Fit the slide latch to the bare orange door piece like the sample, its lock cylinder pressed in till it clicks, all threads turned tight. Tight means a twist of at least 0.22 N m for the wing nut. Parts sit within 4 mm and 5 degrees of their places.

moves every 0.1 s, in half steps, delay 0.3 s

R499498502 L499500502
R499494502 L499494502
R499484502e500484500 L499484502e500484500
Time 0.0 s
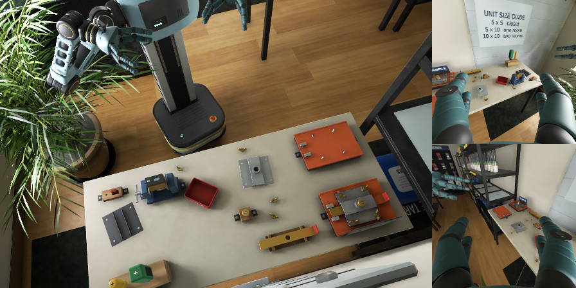C564 R428673416592529474472502404112t519434631i519566631m481566631r481434631e336721430 L495671442477529407403492521112t519566631i519434631m481434631r481566631e548706532

R499466502e500468500 L499466502e500468500
R500448502e500448500 L500448502e500450498
R501432504e497432497 L499432504e501438494
R501430504e497428497 L499428504e501436494
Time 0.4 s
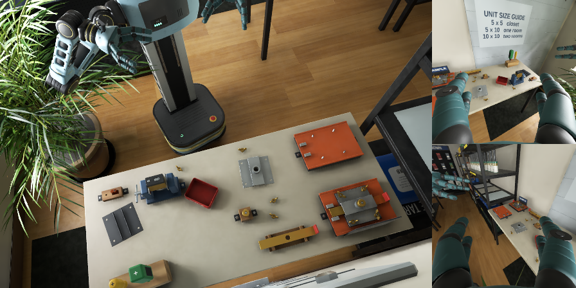C564 R428672416592529474472502404112t519434631i519566631m481566631r481434631e335720430 L495670442477529407403492521112t519566631i519434631m481434631r481566631e548706532

R499430502e497430497 L499430504e501436494
R499436502e498438500 L500436502e500440498
R499438502e500440500 L500440502e500442500
R499440502e500440500 L500440502e500442500
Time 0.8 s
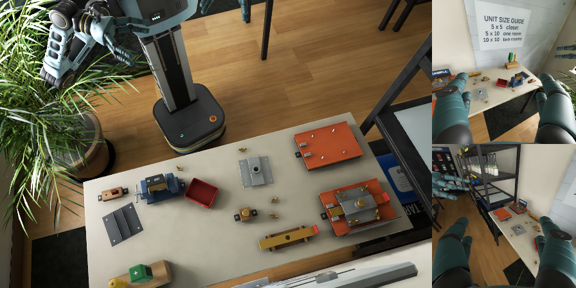C564 R428662416592529474472502404112t519434631i519566631m481566631r481434631e335711430 L495660442477529407403492521112t519566631i519434631m481434631r481566631e548697531

R499444502e500444500 L499444502e500444500
R499446502e500448500 L499446502e500446500
R499454504e503456503 L499454502e499452504
R499466504e505470505 L499466502e500460510
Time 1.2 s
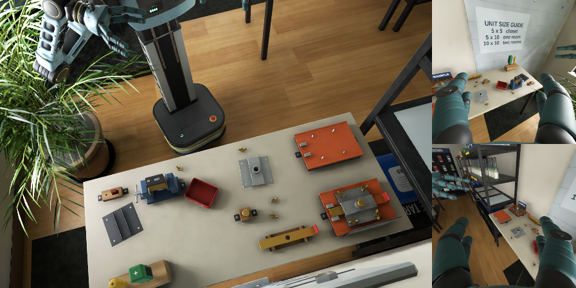C564 R428653416592529474472502404112t519434631i519566631m481566631r481434631e335701430 L495650442477529407403492521112t519566631i519434631m481434631r481566631e548688531

hold
R500492502
hold
hold
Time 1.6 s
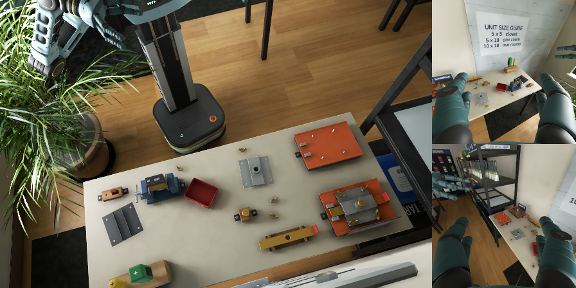C564 R428646416592529474472502404112t519434631i519566631m481566631r481434631e335694430 L495644442477529407403492521112t519566631i519434631m481434631r481566631e548680531

hold
hold
hold
B502501499
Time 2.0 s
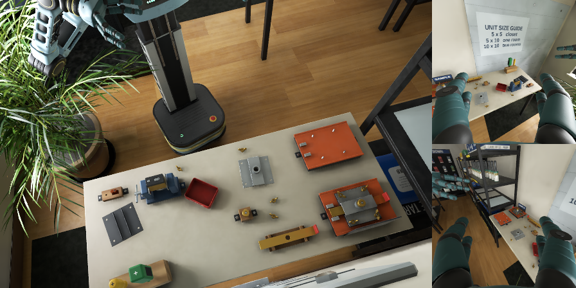C564 R428646416592529474472502404112t519434631i519566631m481566631r481434631e336693430 L495643442477529407403492521112t519566631i519434631m481434631r481566631e548678532

B506503496
B513505490
B521508485
B529511480
B535514476
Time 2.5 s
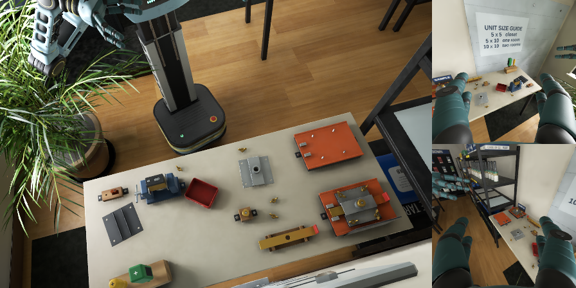C564 R428645415592529473471502404112t519434631i519566631m481566631r481434631e336693430 L495643441477529407403492522112t519566631i519434631m481434631r481566631e549678531

R506500499 B541516471
B547518467
B552519463
B556520461
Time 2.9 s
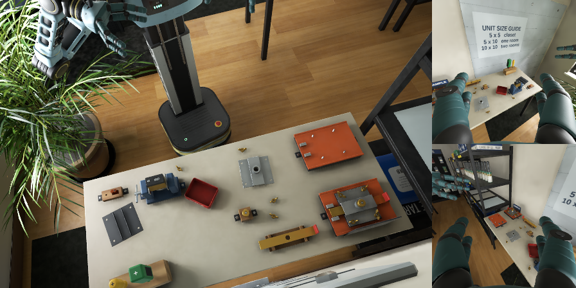C564 R432645406590529468466502406112t519434631i519566631m481566631r481434631e340693428 L500643428471529409404492528112t519566631i519434631m481434631r481566631e558678517

B559521459
B562522457
B563523455
B564524455
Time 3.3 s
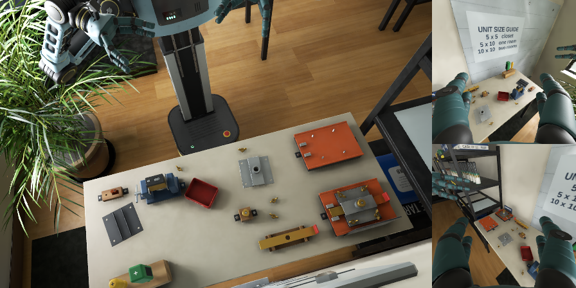C564 R437645391586529458456502410112t519434631i519566631m481566631r481434631e348693422 L508643405461529412408492538112t519566631i519434631m481434631r481566631e574678488

B564524455
B563523456
B560522457
L497498503 B557521460
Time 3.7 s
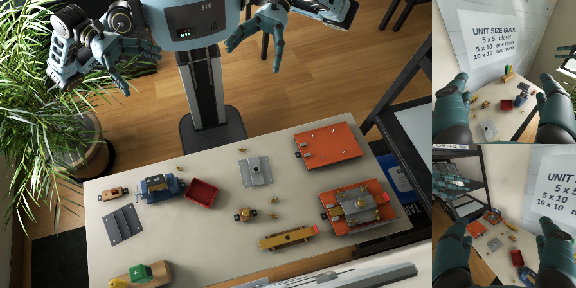C564 R441645373581529449446502416112t519434631i519566631m481566631r481434631e357693414 L513643379452529417413492548112t519566631i519434631m481434631r481566631e589678451

B554520462
B550518465
B544516469
B538514474
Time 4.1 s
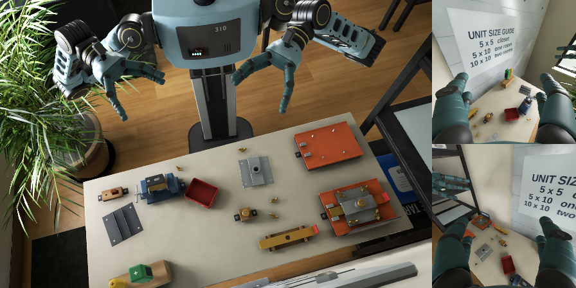C564 R443645352573529438435502424112t519434631i519566631m481566631r481434631e364693405 L515643348441529425420492560112t519566631i519434631m481434631r481566631e600678413

B532512478
B526511484
B519508489
B511504493
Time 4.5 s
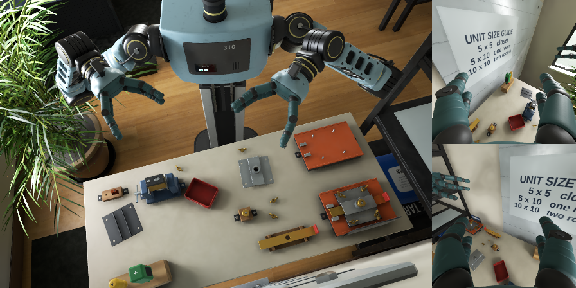C564 R443645340567529432428502430112t519434631i519566631m481566631r481434631e368693398 L514643329434529430426491567112t519566631i519434631m481434631r481566631e604678384

hold
hold
hold
hold
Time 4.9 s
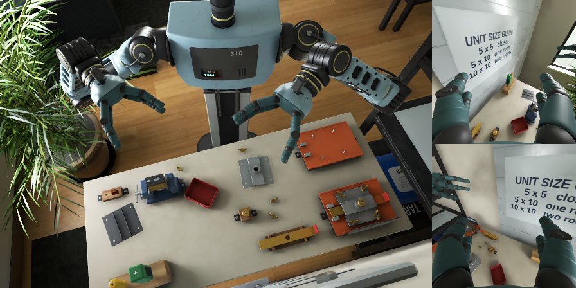C564 R443645333565529430426502432112t519434631i519566631m481566631r481434631e372695394 L514643321432529432428492569112t519566631i519434631m481434631r481566631e603678368

hold
hold
hold
hold
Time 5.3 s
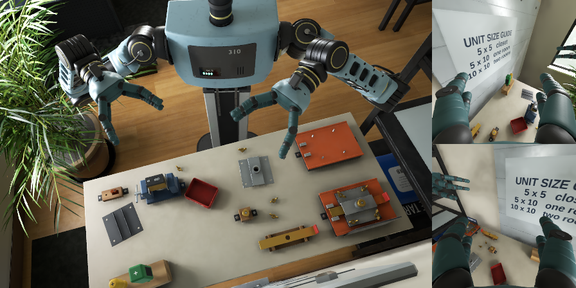C564 R443644336565529430426502432112t519434631i519566631m481566631r481434631e371695394 L513642324432529432428492569112t519566631i519434631m481434631r481566631e603678369

hold
hold
hold
hold
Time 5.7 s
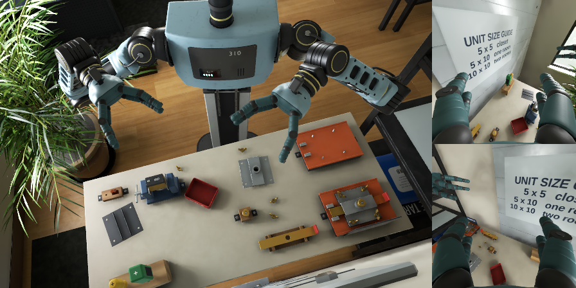C564 R442645334565529430426502432112t519434631i519566631m481566631r481434631e371695394 L513643322432529432428492569112t519566631i519434631m481434631r481566631e603678369

hold
R483526490507500504500t500503500i500497500m500497500r500503500 L502516489508498498500t500497500i500504500m500504500r500496500
R472550484514502509500t500512500i500488500m500488500r500512500 L511532485516494498500t500488500i500512500m500512500r500488500
R455582475524502515500 L526556478528490498500t500488500i500512500m500512500r500488500
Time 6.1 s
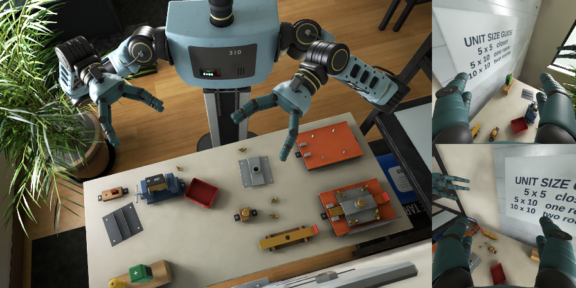C564 R443645335565529430426502432112t519434631i519566631m481566631r481434631e371695394 L513643322432529432428492569112t519566631i519434631m481434631r481566631e603678369

R445606467531502519500t500511500i500489500m500489500r500511500 L534574470536486498500t500489500i500511500m500511500r500489500
R436624461536504522500t500511499i500490499m500490499r500510499 L542588468540482497500t500489500i500511500m500511500r500489500
R431632460538504524500t500511500i500489500m500489500r500511500 L544600469542480496500t500489500i500511500m500511500r500489500
R429636459539506526500t500511500i500489500m500489500r500511500 L548608475544478496500t500489500i500511500m500511500r500489500
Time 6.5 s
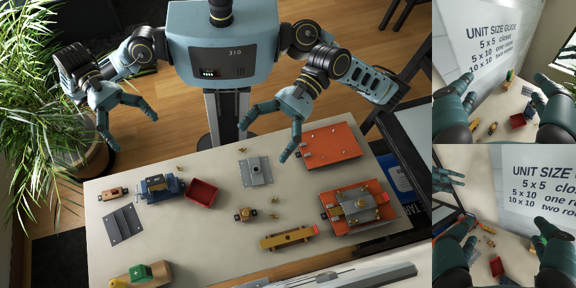C564 R439652332563537432426504433094t519445631i519555632m481555632r481444632e372697395 L516648321435535433426487565094t519555631i519445631m481445631r481556631e604679370

R429636461539506528500t500512500i500488500m500488500r500512500 L547612481544476496500t500489500i500511500m500511500r500489500
R431636458539506528500t500512500i500489500m500489500r500511500 L546614485542474494500t500489500i500511500m500511500r500489500
R431636458539506528500t500505500i500489500m500489500r500511500 L546618487542472494500t500489500i500511500m500511500r500489500
R431638458537506528500t500504500i500495500m500495500r500505500 L545622490541472493500t500495500i500510500m500510500r500490500
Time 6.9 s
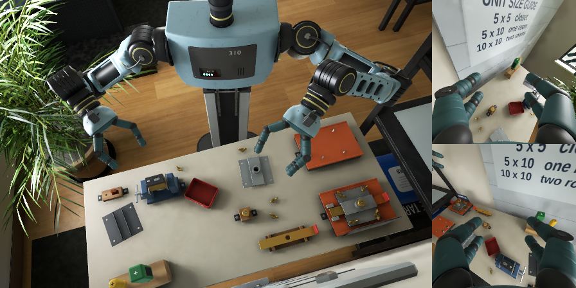C564 R429673327556557440424507435069t519458631i519544631m481544631r481456631e373701400 L524664317442551436419474553069t519542631i519456631m481456631r481544631e608681376

R431638460535508527500t500501500i500499500m500499500r500501500 L546624494539470493500t500496500i500505500m500505500r500495500
R433640460535508527500t500512498i500486497m500486497r500514497 L545628498539468491500t500495499i500507499m500506499r500494499
R436640461535508527500t500501500i500498500m500498500r500502500e491476486 L544630502537468491500t500483495i500523493m500523493r500477493
R438640461533508527500t500499500e497484476 L543632507535466490500t500499500i500501500m500501500r500499500
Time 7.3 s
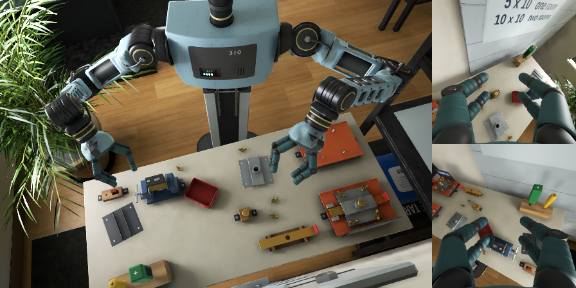C564 R418694321545576453421509439051t519467631i519534631m481534631r481466631e371698403 L532682315452566442412466534047t519531631i519468632m481468632r481532632e611681383

R438642461533508527500e505498466 L544634512535466490500t500504501
R438642461531508528500e513510460 L543634519532464488500
R438642461531508526500i500501500m500501500r500499500e522522452 L542634523532464487500
R440642461529508528500e531530448 L541632517530462487500i500498500m500498500r500502500
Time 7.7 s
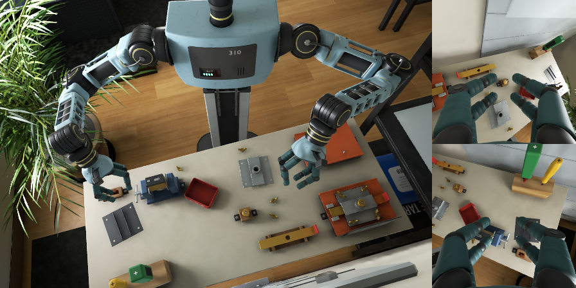C564 R409716316533588466418509444044t519469631i519530631m481530631r481470631e370695402 L540702316465578449407465512028t519523630i519479629m481479629r481521629e613682388

R440642461529508528500e538534442 L543632509529462485500
R442644460529508528500 L543632500527462485500
R443644460529508526500 L544632496525462484500
R451640464524506525500 L542626494523462484500
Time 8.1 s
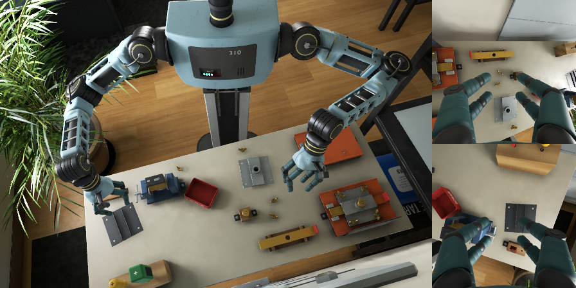C564 R399737311519596481415507448047t519468631i519531631m481531631r481469631e373698394 L547723320479588457405471488041t519529631i519471631m481471631r481529631e614683392

R458630469519506522500 L540616495521464485500
R470606478512504516500 L530594497515470486500
R484580485 L522570497510478490500
R491550490 L512542497
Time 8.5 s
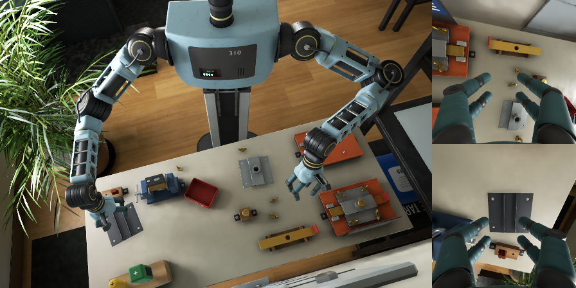C564 R390759306506600496412503452047t519468631i519531631m481531631r481469631e380703384 L555743320493594467408481466042t519529631i519471631m481471631r481529631e611690391

hold
L500508498501498498500
hold
L497502497
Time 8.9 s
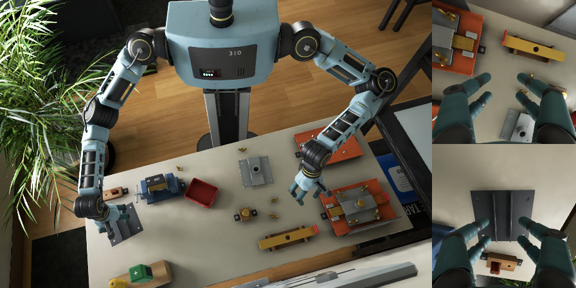C564 R388771304501600500411501454047t519468631i519531631m481531631r481469631e386706378 L559753320502596472412488454042t519529631i519471631m481471631r481529631e608696389

hold
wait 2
R497506495
R494508493 L495504495
hold
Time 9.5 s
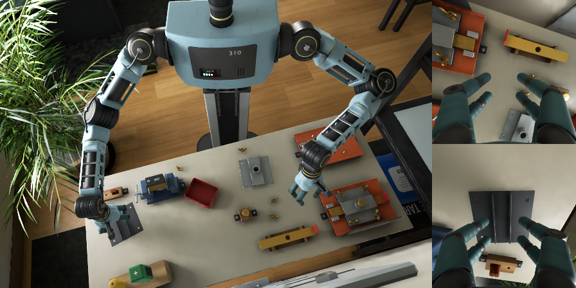C564 R388772304500600500411500454047t519468631i519531631m481531631r481469631e386706378 L559754320502596472412489454042t519529631i519471631m481471631r481529631e608696389

hold
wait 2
R499512496
R503522495
R505532497
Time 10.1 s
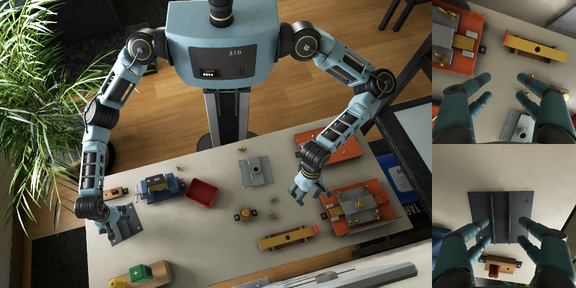C564 R387772304500600500411500454047t519468631i519531631m481531631r481469631e387706378 L559754320502596472412489454042t519529631i519471631m481471631r481529631e608696389

R505536497
R503536497
R499534496
R497530497
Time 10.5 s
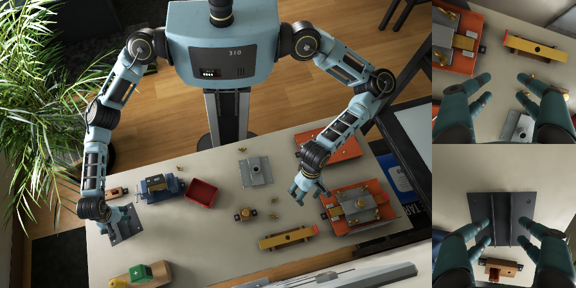C564 R388775304500600500411500454047t519468631i519531631m481531631r481469631e388707377 L559754320502596472412489454042t519529631i519471631m481471631r481529631e608696389

R497524497
hold
hold
hold
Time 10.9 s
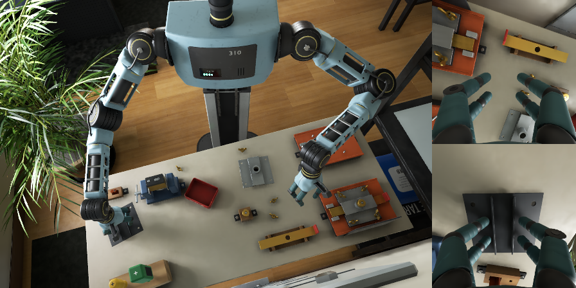C564 R389779304500600500411500454047t519468631i519531631m481531631r481469631e389708377 L559754320502596472412489454042t519529631i519471631m481471631r481529631e608696389

R497510495
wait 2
Rt500505500i500495500m500495500r500505500
hold
Rt500505500i500495500
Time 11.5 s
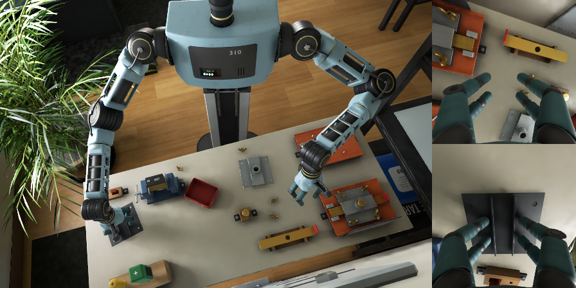C564 R389780304500600500411500454047t519468631i519531631m481532631r481469631e390708376 L559754320502596472412489454042t519529631i519471631m481471631r481529631e608697389

Rt500505500i500495500m500495500r500505500
Rt500505500i500495500m500495500r500505500
Rt500499500i500495500m500495500r500505500
Rt500499500i500498500m500495500r500505500
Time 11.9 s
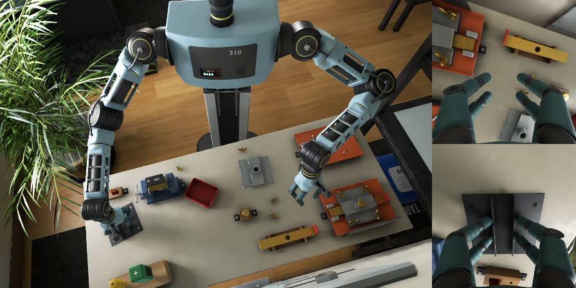C564 R389779304500600500411500454039t519473631i519528631m481529631r481471631e390708376 L559754320502596472412489454042t519529631i519471631m481471631r481529631e608697389

Ri500499500m500495500r500502500
Rt500505499i500494499m500495499r500506499
Rt500509498i500488497m500489497r500512497
R497508497t500512497i500484495m500484495r500517495 L497504495500498500500
R495488497i500484495 L495504489503492503500
R497460497e481496517 L496506482503482505500
R499422496r500514496 L498508474506470509500
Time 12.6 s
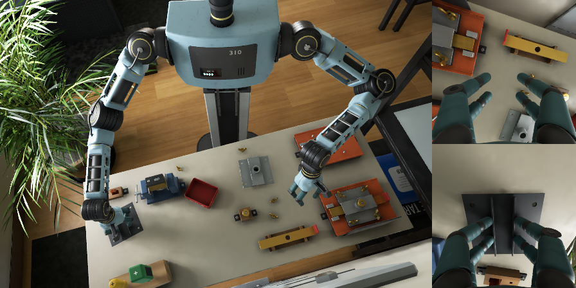C564 R389779304500600500411500454034t519474631i519525631m481525631r481474631e390708376 L559754320502596472412489454042t519529631i519471631m481471631r481529631e608697389

R507390494498498500500 L499508469509462510500
R521370495494496501500 L500510465509454512500
R539366493490492500500 L499510461509452512500
R563376490484488500500 L501512459509450510500
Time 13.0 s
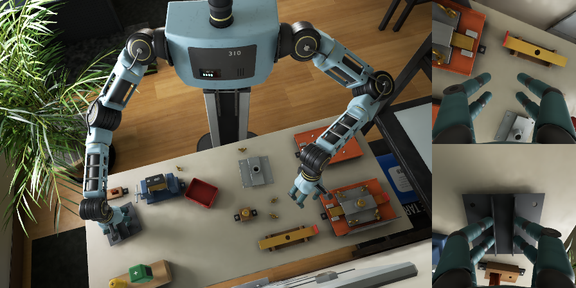C564 R389775303500600499411500454032t519476631i519524631m481524631r481475631e388707378 L558754318502597474416487447042t519529631i519471631m481471631r481529631e606698387

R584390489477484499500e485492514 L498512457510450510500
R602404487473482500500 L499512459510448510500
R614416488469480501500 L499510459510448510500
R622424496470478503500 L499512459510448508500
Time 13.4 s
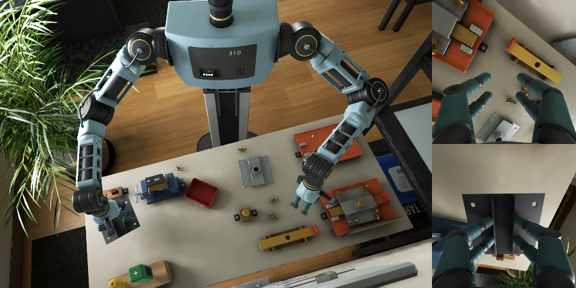C564 R394755303500600494413497451032t519476631i519524631m481524631r481475631e383703380 L559756313501598479432486428042t519529631i519471631m481471631r481529631e602702383

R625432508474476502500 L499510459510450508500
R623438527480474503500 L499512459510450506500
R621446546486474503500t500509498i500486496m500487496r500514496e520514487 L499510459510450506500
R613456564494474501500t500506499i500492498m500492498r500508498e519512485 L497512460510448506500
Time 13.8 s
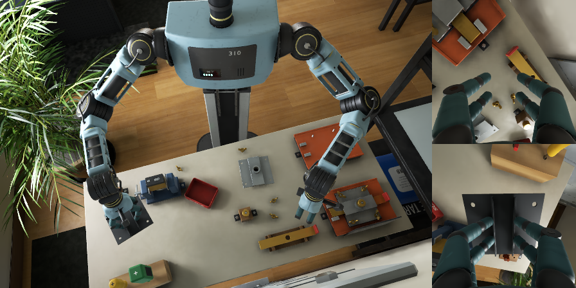C564 R411741301500598479418488444032t519476631i519524631m481524631r481475631e382703381 L559757307501599486456487411042t519529631i519471631m481471631r481529631e597705378

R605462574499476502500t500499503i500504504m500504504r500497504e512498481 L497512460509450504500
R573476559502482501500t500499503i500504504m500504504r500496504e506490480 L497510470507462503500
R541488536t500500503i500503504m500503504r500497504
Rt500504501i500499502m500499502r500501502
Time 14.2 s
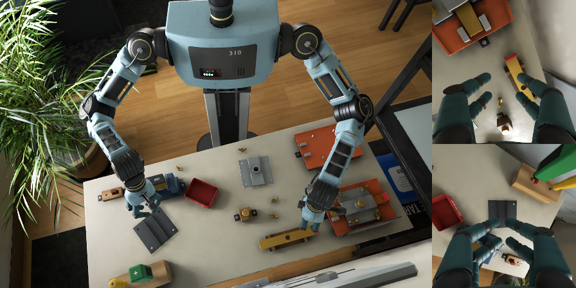C564 R430731307501595470427480435005t519487628i519508627m481509627r481490627e384704380 L559759301500600491482492402042t519529631i519471631m481471631r481529631e591707372

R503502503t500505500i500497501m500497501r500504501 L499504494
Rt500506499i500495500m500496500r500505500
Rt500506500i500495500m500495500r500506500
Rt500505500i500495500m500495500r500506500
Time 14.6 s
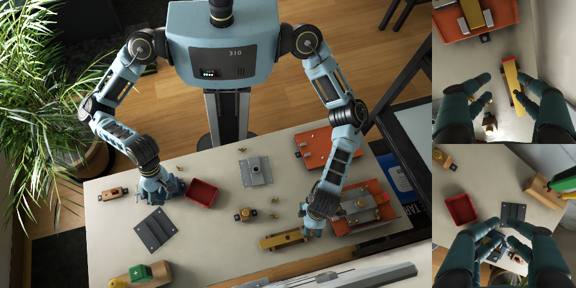C564 R439727314502595470432479429008t519487632i519511631m481512631r481487631e384703378 L559759298500600494498494400042t519529631i519471631m481471631r481529631e587707369

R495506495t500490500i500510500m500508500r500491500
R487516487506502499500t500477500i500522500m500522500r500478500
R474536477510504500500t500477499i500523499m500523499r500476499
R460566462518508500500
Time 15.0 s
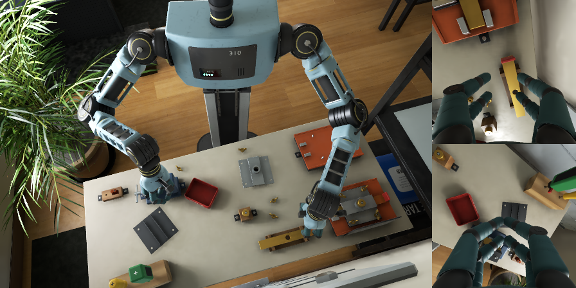C564 R440727314503596471433480429000t519493632i519507632m481508631r481493631e384703378 L559760297500600494498494400042t519529631i519471631m481471631r481529631e587707369

R452594452523510501500
R446614445525510500500t500498500m500503500
R442624444525510500500r500499500
R442630446525510502500
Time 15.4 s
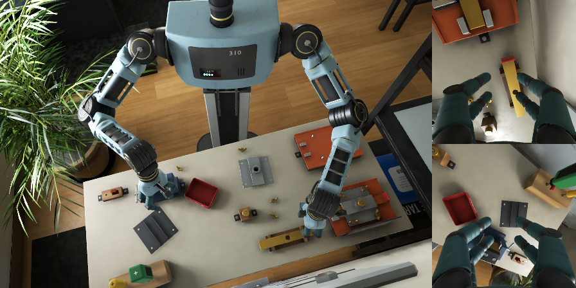C564 R437731312502597475431483429041t519471631i519528631m481528631r481472631e384703378 L559760298500600494498494400042t519529631i519471631m481471631r481529631e587707369

R443630448525510502500e548520468
R450626454521510503500e552522467
R461616464517508502500
R476594475
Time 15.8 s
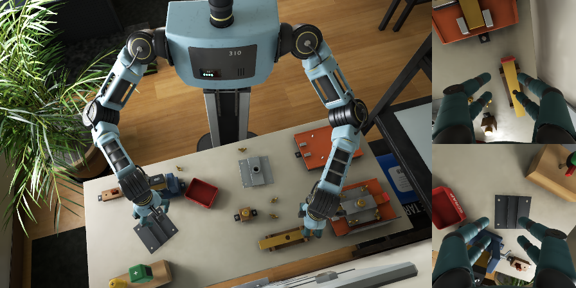C564 R429749304501599489427493432046t519469631i519531631m481531631r481468631e388705375 L559760297500600494498494400042t519529631i519471631m481471631r481529631e587707369

R485568487
R492542494
hold
hold
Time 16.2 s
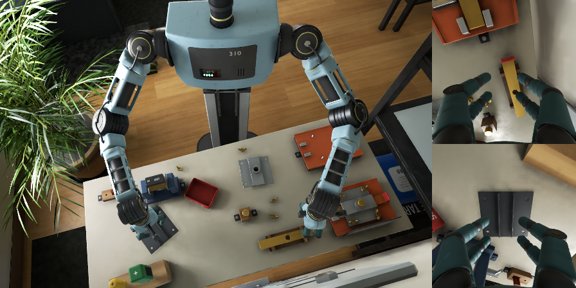C564 R423767298500600500424500435046t519469631i519531631m481531631r481468631e396708369 L559760297500600494498494400042t519529631i519471631m481471631r481529631e587707369

hold
hold
R497514497
R497522497
